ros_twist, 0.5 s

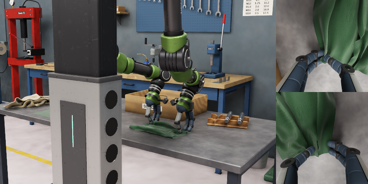R 395 -117 17, 2 0 -100, 99 -14 2, 33, tips 0 -27 145, 12 23 147, -12 24 147. L 424 75 17, 3 0 -100, -100 7 -3, 0, tips 0 9 145, 12 -1 146, -12 -1 146. Base. Camera -966 -862 458, 79 59 -17, 60 -80 0

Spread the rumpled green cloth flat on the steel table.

right_twist: {linear: {x: 0.000, y: 0.000, z: 0.000}, angular: {x: 0.00, y: 0.00, z: 0.00}}
right_gripper: {position: 0.017}
right_thumb: {thumb_x: 0.000, thumb_y: 0.013, thumb_z: 0.001}
right_index: {index_x: 0.000, index_y: -0.014, index_z: 0.000}
right_middle: {middle_x: 0.000, middle_y: -0.014, middle_z: 0.000}
left_twist: {linear: {x: 0.000, y: 0.000, z: 0.000}, angular: {x: 0.00, y: 0.00, z: 0.00}}
left_gripper: {position: 0.000}
left_thumb: {thumb_x: 0.000, thumb_y: 0.000, thumb_z: 0.000}
left_index: {index_x: 0.000, index_y: 0.000, index_z: 0.000}
left_middle: {middle_x: 0.000, middle_y: 0.000, middle_z: 0.000}
cmd_vel: {linear: {x: 0.000, y: 0.000}, angular: {z: 0.000}}
